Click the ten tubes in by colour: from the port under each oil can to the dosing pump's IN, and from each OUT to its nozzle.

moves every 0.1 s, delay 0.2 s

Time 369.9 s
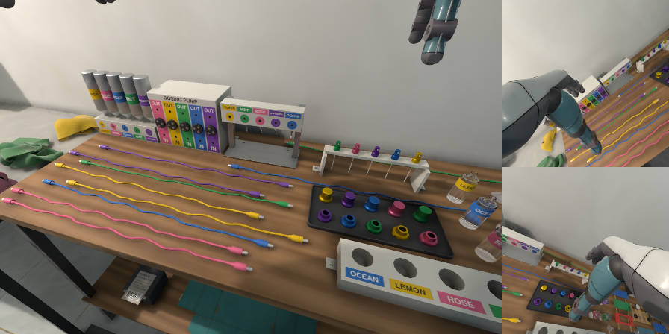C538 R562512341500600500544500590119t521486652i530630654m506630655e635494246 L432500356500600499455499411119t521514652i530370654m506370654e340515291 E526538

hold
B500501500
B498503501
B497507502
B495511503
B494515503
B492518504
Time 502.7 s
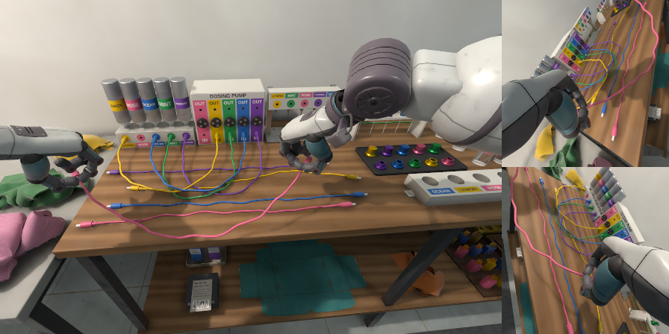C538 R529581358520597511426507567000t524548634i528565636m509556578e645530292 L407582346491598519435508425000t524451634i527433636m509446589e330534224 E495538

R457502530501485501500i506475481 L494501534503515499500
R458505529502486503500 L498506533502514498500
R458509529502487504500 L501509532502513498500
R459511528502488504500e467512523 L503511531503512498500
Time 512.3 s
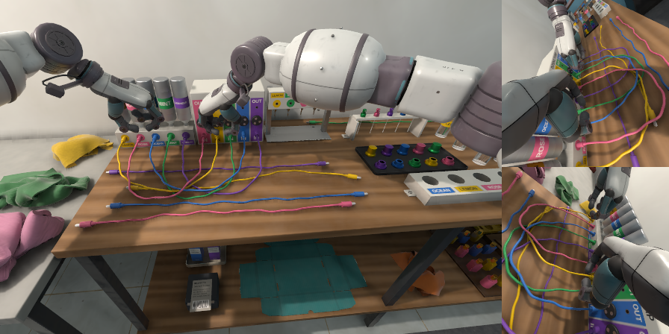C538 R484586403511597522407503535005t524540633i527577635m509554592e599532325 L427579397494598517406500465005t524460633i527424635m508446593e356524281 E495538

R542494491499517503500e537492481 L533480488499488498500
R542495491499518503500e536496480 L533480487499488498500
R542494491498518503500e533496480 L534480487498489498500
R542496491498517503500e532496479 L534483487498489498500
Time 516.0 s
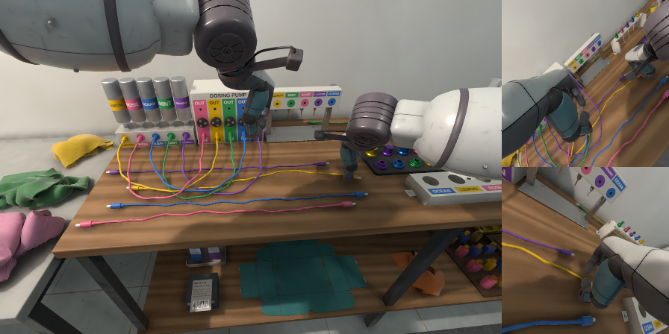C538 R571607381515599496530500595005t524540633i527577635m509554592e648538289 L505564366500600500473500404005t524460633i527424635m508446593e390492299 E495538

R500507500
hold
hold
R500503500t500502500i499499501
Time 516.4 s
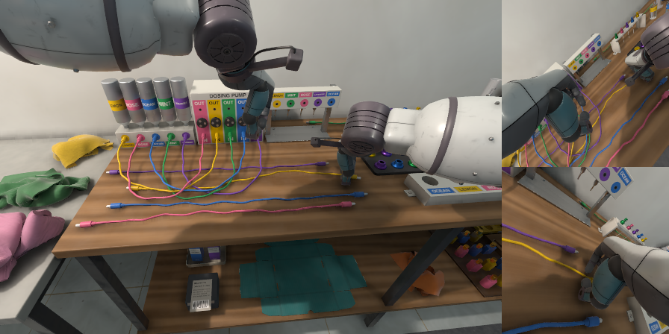C538 R571610382514599496531499595004t524540633i527576635m509554592e647539290 L505564366500600500473500404005t524460633i527424635m508446593e390492300 E495538

Rt500505500i500496501
hold
Rt500504500i500496501
Rt500503500i500496501
Rt500503500i500496501
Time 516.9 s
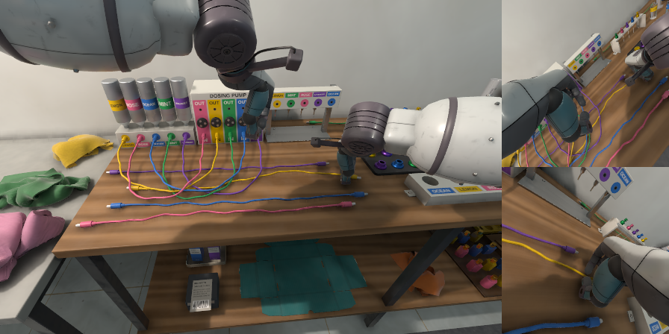C538 R571610382514599496531499595000t524545633i527572635m509554592e648539289 L505564366500600500473500404005t524460633i527424635m508446593e390492300 E495538

Rt500503500i500496501
Rt500504500i500496501
Rt500504500i500496501
Rt500500499i500495500
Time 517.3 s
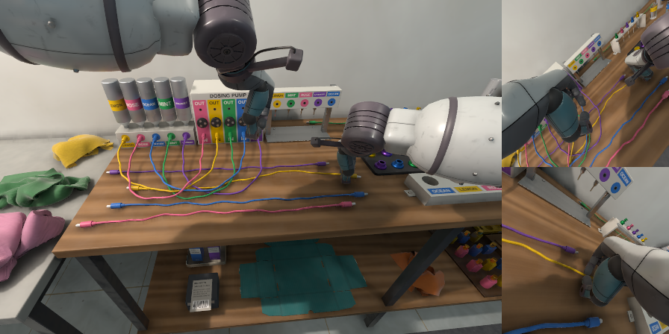C538 R571610382514599496531499595000t524547634i527569635m509554592e648539290 L505564366500600500473500404005t524460633i527424635m508446593e390492300 E495538

Rt501506497i501495498
Rt502516491i503486492m500500497
Rt504526484i505479485m500499496
Rt504526483i505477484
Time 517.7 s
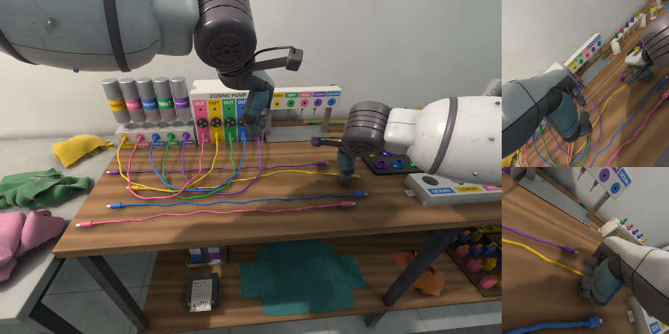C538 R571610382514599496531499595000t524549633i528567635m509554592e648539289 L505564366500600500473500404005t524460633i527424635m508446593e390492300 E495538

R500502499t504523485i505479486m500500496
R500499499t503521487i504481488m500500496 L501503501500499500500
R502494499499499499500t503519488i504482489m500500496 L502506501500498500500
R509485498500497500500m500500496 L503509502500498500500
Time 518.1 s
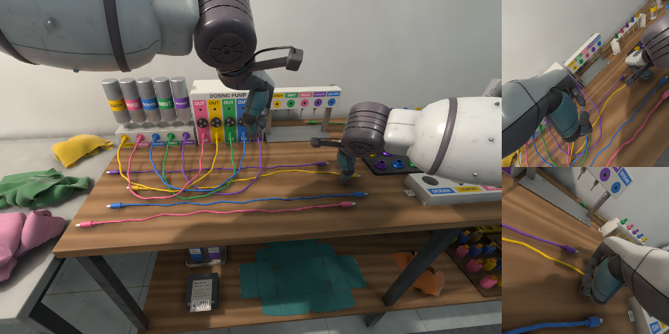C538 R571610382514599496531500595000t525551633i528566634m509554587e648539289 L505565366500600500473500404005t524460633i527424635m508446593e390492300 E495538

R516477495500494500500t502517490i503484490m500500496e515489481 L504511502500497500500
R526472491500491500500t502513492i503487492m500500496e522487470 L505512502500497500500
R534471490500489500500t501511494i502489494e526490462 L506512502500497501500
R541475491500490501500t501508496i502492496m500501498e526494459 L505513502500496501500e511501507
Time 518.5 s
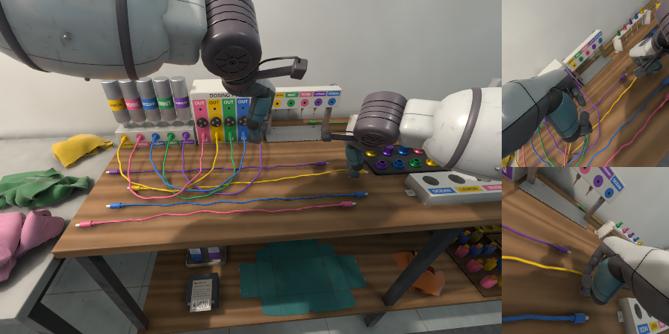C538 R575603380516599497525499597000t525550634i528567636m509554582e651537285 L506568366500600499477499403005t524460633i527424635m508446593e391493301 E495538

R544480493499493501500t500506497i501494497m500501501 L505514502500496500500e509501506
R546485496500496500500t501504498i501496498m500500504 L505512503500496500500
R548490497500498500500i500495497m500500506 L505514503500497500500
R549491498m500500505 L505514503500497500500
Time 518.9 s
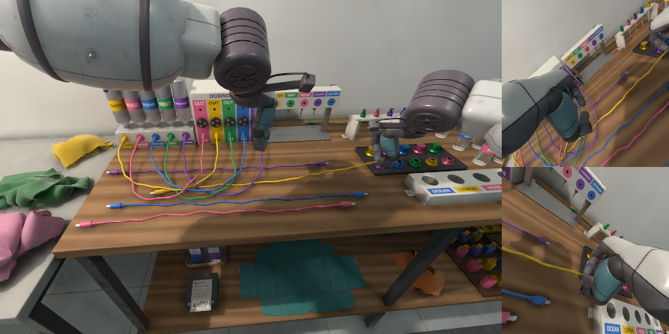C538 R595593377516599499512499599000t524549634i528568636m509555582e663534265 L508575368500600499483499401005t524460633i527424635m508446593e396495305 E495538

R549491498500499500500i501495497m500500504 L505513503500496500500
R549491498500498500500t501505497 L505513502500496500500
R549490498t501506497 L505513502500497500500
R549490497500499500500m500500501 L505514502500497500500e510504506
